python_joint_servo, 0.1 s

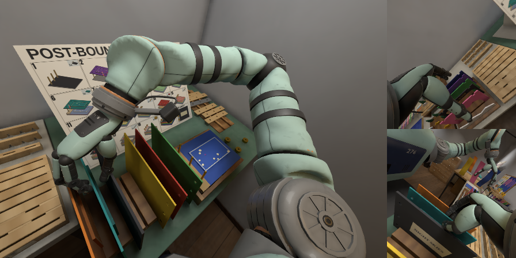R joints 112 76 -73 126 -57 59 139, 372 -52 160, -25 13 -96, -5 99 15, 12, tips 13 28 104, 18 52 106, 3 52 105. L joints 92 105 -31 134 132 -105 92, 430 271 233, 0 0 -100, -100 0 0, 81, tips 13 10 103, 18 -89 104, 3 -90 105. Torso joints 111. Base. Head -44 32. Camera 223 -62 412, 41 -60 -69, -66 -72 22
right.servo_j([1.958, 1.318, -1.281, 2.198, -0.995, 1.033, 2.432])
right.gripper.move(0.012)
right.move_thumb(0.013, 0.028, 0.104)
right.move_index(0.018, 0.052, 0.106)
right.move_middle(0.003, 0.052, 0.105)
left.servo_j([1.597, 1.837, -0.542, 2.334, 2.297, -1.836, 1.614])
left.gripper.move(0.081)
left.move_thumb(0.013, 0.010, 0.103)
left.move_index(0.018, -0.089, 0.104)
left.move_middle(0.003, -0.090, 0.105)
torso.move(0.111)
base.move(0.000, 0.000, 0.000)
head.move(-0.772, 0.550)

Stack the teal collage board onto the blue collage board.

right.servo_j([1.995, 1.290, -1.334, 2.192, -1.019, 1.028, 2.455])
right.gripper.move(0.014)
right.move_thumb(0.013, 0.026, 0.105)
left.servo_j([1.593, 1.836, -0.544, 2.335, 2.290, -1.831, 1.612])
torso.move(0.112)
